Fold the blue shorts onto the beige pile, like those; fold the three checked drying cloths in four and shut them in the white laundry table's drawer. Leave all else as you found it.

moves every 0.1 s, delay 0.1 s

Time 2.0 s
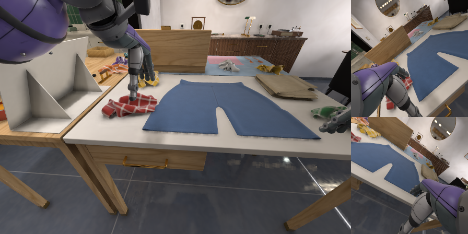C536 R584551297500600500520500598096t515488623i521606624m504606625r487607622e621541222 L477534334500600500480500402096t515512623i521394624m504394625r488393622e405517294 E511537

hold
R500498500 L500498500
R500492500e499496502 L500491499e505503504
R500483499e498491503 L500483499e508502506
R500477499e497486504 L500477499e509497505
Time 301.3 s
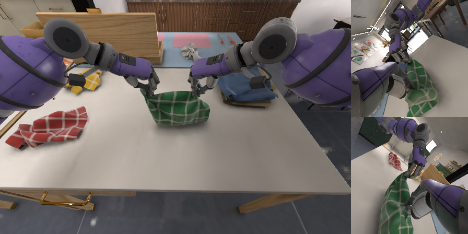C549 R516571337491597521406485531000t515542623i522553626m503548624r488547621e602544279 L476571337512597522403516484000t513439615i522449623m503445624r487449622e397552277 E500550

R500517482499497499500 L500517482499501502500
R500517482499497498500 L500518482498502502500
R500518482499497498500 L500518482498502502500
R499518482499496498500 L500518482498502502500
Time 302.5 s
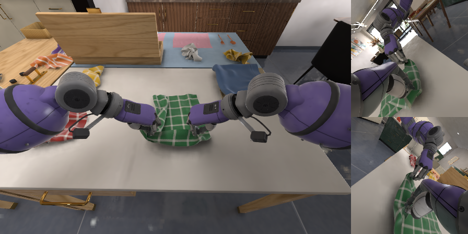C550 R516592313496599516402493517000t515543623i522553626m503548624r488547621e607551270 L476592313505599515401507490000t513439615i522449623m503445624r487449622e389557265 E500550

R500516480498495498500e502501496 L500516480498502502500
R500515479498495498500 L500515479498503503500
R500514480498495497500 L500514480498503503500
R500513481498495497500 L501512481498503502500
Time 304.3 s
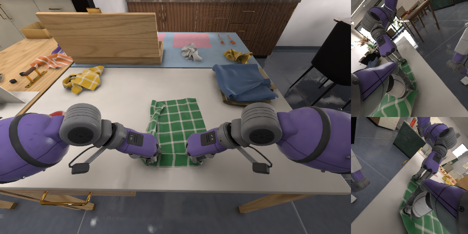C550 R516604297501599510400500504000t516542623i522553626m507550625r488547621e609554266 L476604297500599510400500496000t513439615i522449623m503445625r487449622e387560259 E500550

R501501499t500496501i500501498m499505500 L498501499t502527510m501498501r500494500
R502501499500500501500t500489501i500509499m500510500r500509500 L498501499500500499500t503536510i499486502m500494500r500492500
R503501499t500495501i500502499m500504500r500504500 L498501499t504539512i499487503m501497501r500498500
R503501499500500501500t500492500i500506500m500507500r500508500 L497501499500500499500t505549511i499479503m501492501r500494500
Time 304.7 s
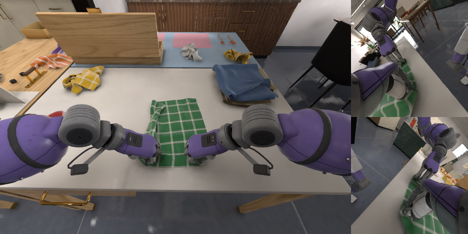C550 R516605296500599510400500504004t515538624i521557625m504557625r488556621e609554265 L476605296500599510400501496000t513441615i522449623m503443625r487441622e387559258 E500550

R503500499500500501500t500497500i500501500m500502500r500504500 L497501499t507551512i499480504m501496501r500499500
R504500499t500493500i500507500m500507500r500508500 L496501499500500499500t508560510i499472503m501490501r500493500
R504500499500500502500t500498500i500502500m500502500r500502500 L496500499t511556511i499473505m501498500r500500499
R504501499t500493500i500507500m500507500r500507500 L495500499500500498500t502509500i500493500m501494500r500495500
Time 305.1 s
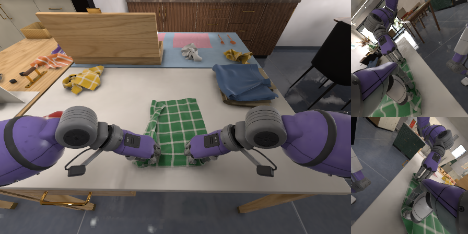C550 R518605296499599510400498504017t515531624i521563625m504563625r488564621e610553264 L475605296502599510400502496028t516479626i521434625m503438625r487437622e385559257 E500550

R505501499500500501500t500498500i500502500m500502500r500502500 L495500498t496485499i501504500m500495500r500495500
R506500498500500501500t500493500i500507500m500507500r500507500 L494500498501500498500t494483499i501504499m500492500r500492500
R506499498500500502500t500498500i500502500m500502500r500502500 L494500499t497489499
R507499498t500493500i500506500m500506500r500506500 L493499499500500499500t499498499i500498500m500494500r500495500
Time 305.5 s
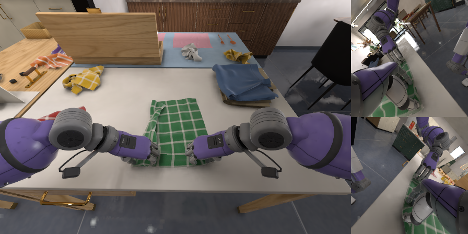C550 R520605295497599510400496504028t515526624i521568625m504568625r488569621e612552261 L472605295504599511400504496039t516483625i521428626m504431625r487430622e383557254 E500550

R508497499500500502500t500497500i500502500m500502500r500502500 L491497499500500498500i500497500r500496500
R510493499500500502500t500493500i500506500m500506500r500506500 L488493498500500498500t499504500i500495500m500495500r500495500
R512490498500500502500 L486490498500500498500
R514488499500500502500 L485488499500500498500t500502500i500498500
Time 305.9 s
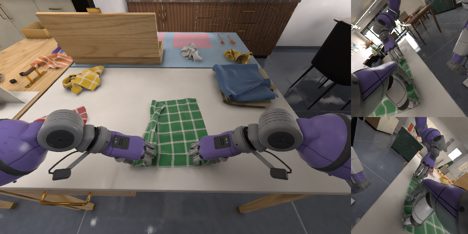C550 R523604295494599510400493504038t515520624i521573625m504573625r488574621e615549257 L469604295506599511400507496041t515481624i521425625m504425625r487424622e381553250 E500550

R515487501500500502500 L483487501500500498500
R514486504500501502500 L483486503499498498500
R513486507500503502500 L483486505499497498500
R513486510499505502500 L483486507499496498500
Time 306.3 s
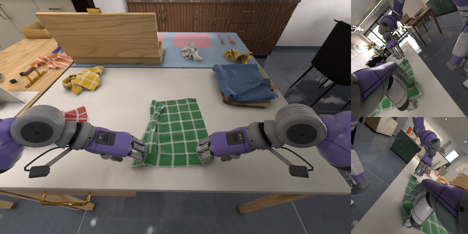C549 R529598295491599511401490504045t515517624i521577625m504577625r488577621e619544252 L462598295509599511401510495045t515483624i521423625m504423625r487422622e377546245 E500550

R512486512499506502500 L484487509499494498500
R511486515499507501500 L485487511499493499500
R510488516499507501500 L486487512499493499500
R508488517499507501500 L487487513499493499500
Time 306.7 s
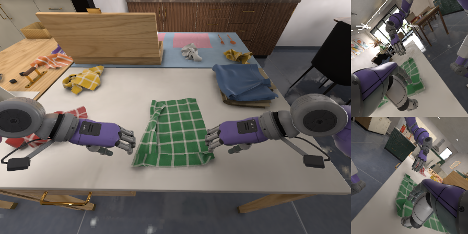C549 R534592300489599511402488513045t515517624i521577625m504577625r488577621e620541249 L455593298511599510402512488045t515483624i521423625m504423625r487422622e375540241 E500550

R508488517499508501500 L487488514499492499500
R507488518499508501500 L488489514499492499500
R506489519499508501500 L489489514499492499500
R505490517499507501500 L491490512499493499500
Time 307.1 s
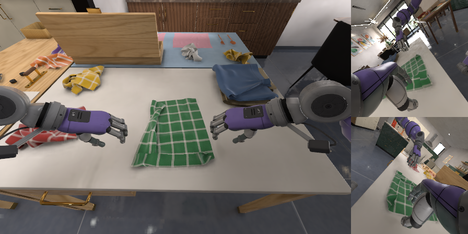C549 R537587307489599510404487524045t515517624i521577625m504577625r488577621e621539249 L450587304511599510404513477045t515483624i521423625m504423625r487422622e374537240 E500550

R504492515499506501500t500501500r500499500 L492491511499493499500t500499500r500501500
R503493511499505500500i500499500m500499500 L494494508499495500500i500501500m500502500
R502496508500504500500 L496496506500497500500
R501498504500502500500 L498498504500498500500r500501500
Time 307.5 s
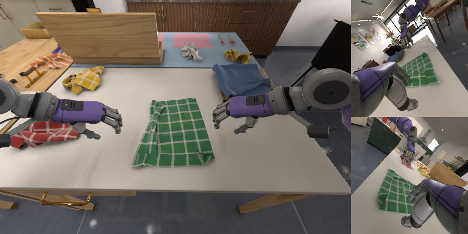C550 R539584313489599509406486532045t515517624i521577625m504577625r488577621e620539251 L447584308511599510406514468045t515483624i521423625m504423625r487423622e374536240 E500550

Li500501500
L500500500
R500500500
hold
R499500501 L501500501
R498500502500499500500 L502500503499498500500t500503500i500497500m500497500r500497500
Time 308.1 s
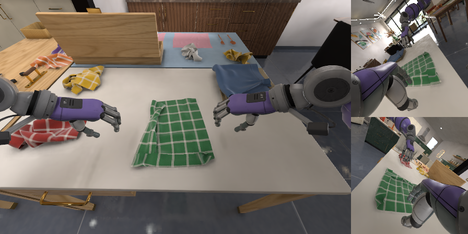C550 R539583314489599510407486534044t515517624i521576625m504576625r488577621e620539252 L446583309511599510407514466043t515482624i521424625m504424625r487424622e374536240 E500550

R497500504499499500500 L504500506499497500500
R496500505499498499500e496500510 L506500508499496500500
R495501507499498499500 L508501510499494501500t500504500i500496500m500496500r500497500
R494501509499497499500 L509501512499493501500t500502500i500498500m500498500
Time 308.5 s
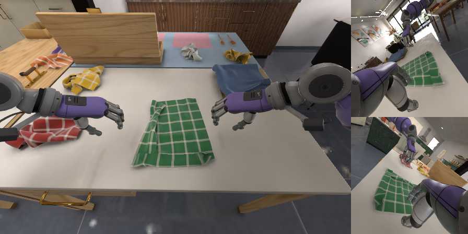C550 R538583316489599508406487532044t515517624i521576625m504576625r488577621e619540254 L448583312511599509409513461048t515485624i521422625m504422625r487421622e375538242 E500550

R493502509498497500500 L510501512499492501500t500505500i500495500m500495500r500495500
R493503510498497499500 L510501513498492500500t500502500i500498500m500498500r500498500
R492503510 L510502513498491500500t500506500i500495500m500494500r500495500
R492504511499498499500t500499500i500501500m500502500r500501500 L510503514499491501500t500502500i500498500m500498500r500498500
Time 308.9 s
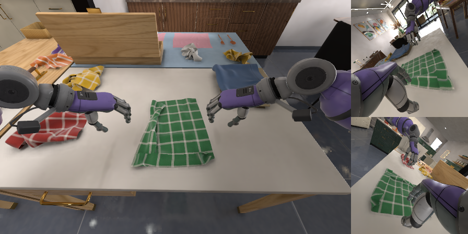C549 R535584320490599505405489528044t515517624i521576625m504576625r488577621e616542260 L452584317509599507414511451056t515489624i521417625m504417625r487417622e377543248 E500550

R492504511499498499500 L511503514499490501500t500506500i500494500m500494500r500494500e507507515
R491504512499498499500m500501500 L512503514499490501500t500502500i500498500m500498500r500498500
R490505513499498499500i500501500r500501500 L513502515499489501500t500506500i500494500m500494500r500494500
R491506513499497499500t500499500 L513503515499489501500t500502500i500498500m500498500r500498500
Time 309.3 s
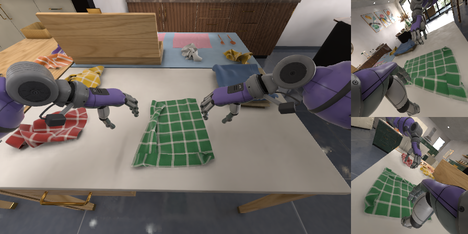C549 R531586325491600504404490526046t515517624i521577625m504577625r488577621e612544266 L457585323506600506421509439066t515494624i521413625m504412625r487412622e380547254 E500550

R491506513499497498500 L513504515499489500500t500507500i500493500m500494500r500493500
R490506513m500501500 L513504515499489500500t500503500i500498500m500498500r500498500
R489506513500499498500 L513504516499488501500t500507500i500493500m500493500r500493500
R490506514500498498500 L514504516499488501500t500503500i500498500m500497500r500498500
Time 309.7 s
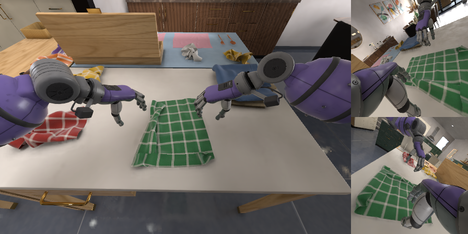C550 R527589330493600502403493523047t515516624i521577625m504578625r488578621e606547273 L462587329505600505432507427076t515499624i521407626m504408625r487407622e385551262 E500550

R489507516499498498500 L515505517499487501500t500506500i500494500m500494500r500494500
R488508516499498498500 L515506517499486501500t500503500i500497500m500497500r500497500
R487509517500498498500 L516507518498486501500t500506500i500494500m500494500r500494500
R487510517 L517507518498485501500t500503500i500497500m500497500r500497500
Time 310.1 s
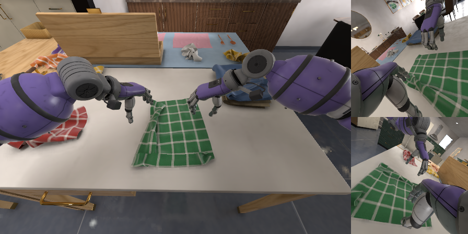C550 R523592336496600500402496520047t515516624i521577625m504578625r488578621e600549280 L468589336503600504448505415088t515505624i521401626m504402626r487401622e393556270 E500550

R487511518500499498500 L517509518499485502500t500505499i500496499m500494500r500494500
R487512518500499498500e480501516 L516510517499485502500t500502500m500497500r500497500
R488513517500499498500 L515512516499486501500t500504499i500496499m501495500r500495500
R490516514500499498500 L514515514499488500500
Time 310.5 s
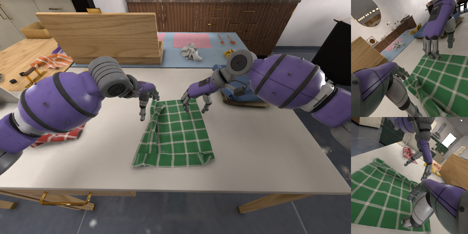C550 R517596344499600500402499518047t515516624i521577625m504578625r488578621e591550286 L475593344500600501467501406096t515510624i521397625m503396626r487396622e403561279 E500550

R494518509 L511520510499493500500
R498520504 L507524505e509507502
R500518501 L504523502500499500500
R500515499 L502520501
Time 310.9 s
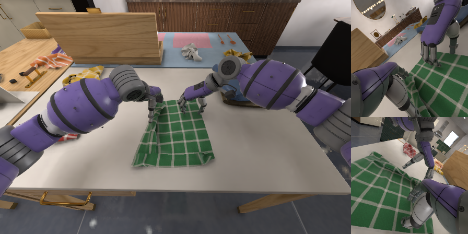C550 R515605347500600499401500517047t515516624i521577625m504578625r488578621e586553289 L479602347500600500476500403096t515512623i522394624m504394626r487393622e411565282 E500550

R500510500 L500515500
R500508500 L500511500
L500505500
hold
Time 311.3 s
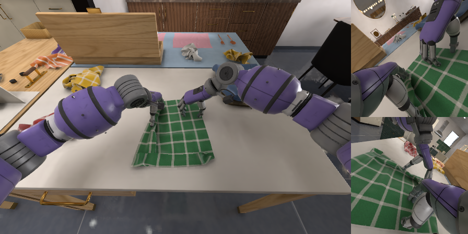C549 R515607347500600500402500517047t515516624i521577625m504578625r488578621e585555289 L479607347500600500476500403096t515512623i521394624m504394626r487393622e411567281 E500550

Ri500501500
hold
Rm500500501
L498500500
L496500501500499500500
L493501501500498500500
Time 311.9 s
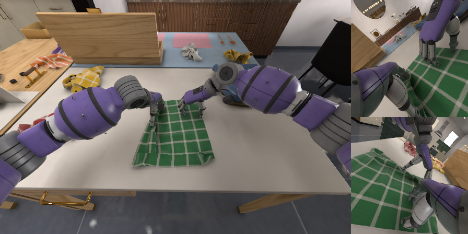C549 R515607347500600500402500517047t515516624i521578625m504578625r488578621e585555289 L478607347500600500476500403096t515512623i522394624m504394626r487393622e411567280 E500550

Rt501501501 L490501500500497500500
L488501500500497500500
L487501500500497501500m499500500
L486501501500497501500
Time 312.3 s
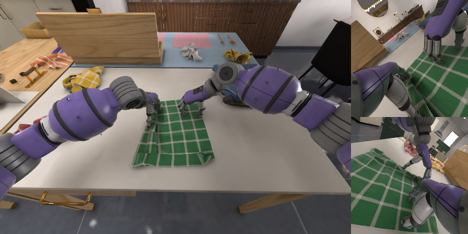C549 R515607347500600500402500517047t515516625i521578625m504578626r488578621e585555289 L474607347500600500480500402096t515512623i522394624m505393626r487393622e409567279 E500550

L486501501500496500500
L486501501500496500500m499501499
L486501501499496500500
L486501501499496500500
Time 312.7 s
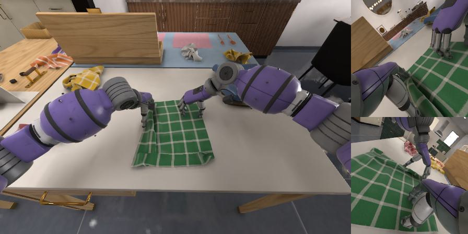C549 R515607347500600500402500517047t515516625i521578625m504578626r488578621e585555289 L469607348500600501485501401096t515512623i521394624m504393625r487393622e406567277 E500550

Rt500500499m500500499 L486501501500496500500
L485501500500496500500m500501501
L486501500500496500500
L486500501500495500500
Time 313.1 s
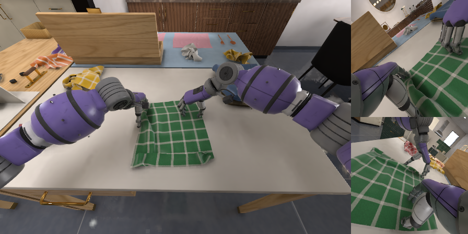C549 R515607347500600500402500517047t515516624i521578625m504578625r488578621e585555289 L463607348500600500490500400096t515512623i521394624m504394625r487393622e403566275 E500550

L486501502499495500500
L486501501499495500500e494495497
L487501501500496500500
Ri500499500 L486501501500496500500m499500500
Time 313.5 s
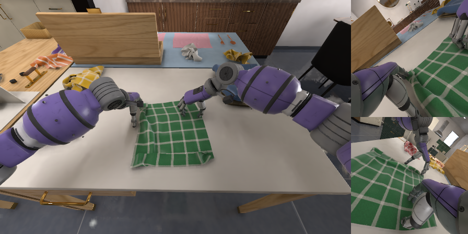C549 R515608347500600500402500517047t515516624i521578625m504578625r488578621e585555289 L457608348500600500497500400096t515512623i522394624m504394625r487393622e400565273 E500550

L486500501500496500500m500499500
L486500501500496500500
L486500501500497500500
Rt500500501m500500501 L486499501500498500500
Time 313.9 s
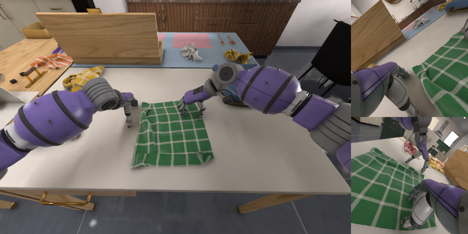C549 R515608347500600500402500517047t515516624i521578625m504578625r488578621e585555289 L451608348500600500503500400096t515512623i521394624m504394625r487393622e398564271 E500550

L486498500500498500500
L486497500500498500500
L487497500500498500500
L487495501
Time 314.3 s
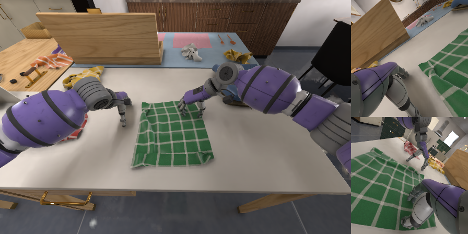C549 R515608347500600500402500518047t515516625i521577625m504578625r488578621e585555289 L445607348500600500505500400096t515512623i521394624m504394625r487393622e395563269 E500550

Ri500501500 L488493500500499500500
L493491499
L497489497
Rm500501500 L499489494
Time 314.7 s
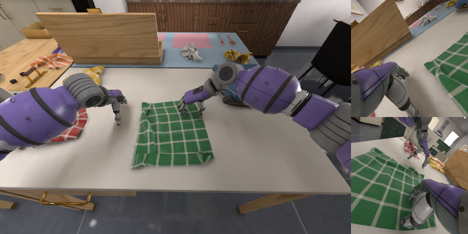C549 R515608347500600500402500518047t515516625i521578625m504578625r488578621e585555289 L441603348500600501507500400096t515512623i521394624m504394625r487393622e392561267 E500550

L500489492
Rt500500499 L500490491499501500500
L500490491499502500500
L500491490
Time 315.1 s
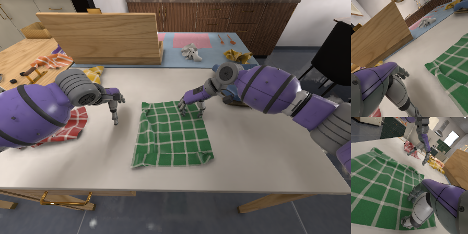C549 R515608347500600500402500517047t515516624i521578625m504578625r488578621e585555289 L441599345500600500506500400096t515512623i521394624m504394625r487393622e391559266 E500550

L500491489500501500500
L500492489500501500500
L500492490500502500500
L500491490500502500500e493491496
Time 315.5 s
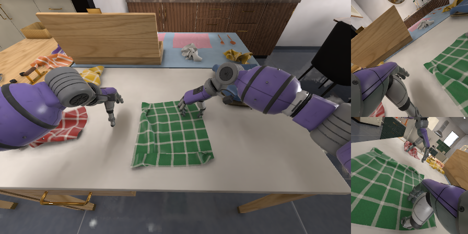C549 R515608347500600500402500517047t515516624i521578625m504578625r488578621e585555289 L441596340500600500504500400096t515512623i522394624m504394625r487393622e388557263 E500550

Rt500500501 L500491490500502500500
L500492490
Ri500499500 L500494492499502500500
L500496494
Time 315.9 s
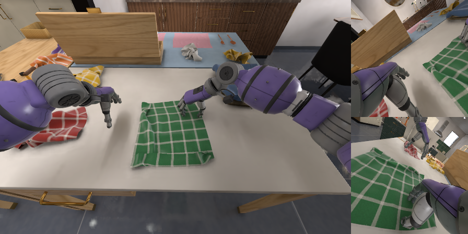C549 R515607347500600500402500517047t515516625i521578625m504578625r488578621e585555289 L441592336500600501502501400096t515512623i521394624m504394625r487393622e386554261 E500550

Ri500499500 L500497496500501500500
Ri500501500 L500498498
hold
hold
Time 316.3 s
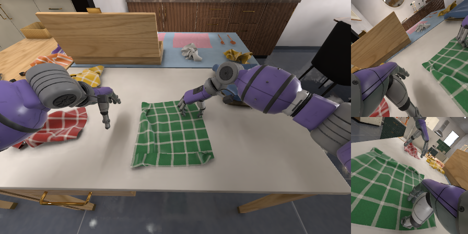C549 R515607347500600500402500517047t515516625i521578625m504578625r488578621e585555289 L441590334500600500500500400096t515512623i521394624m504394625r487393622e385553260 E500550

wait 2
L503500502
L507500503
Rt500500499 L512501505
L515502507
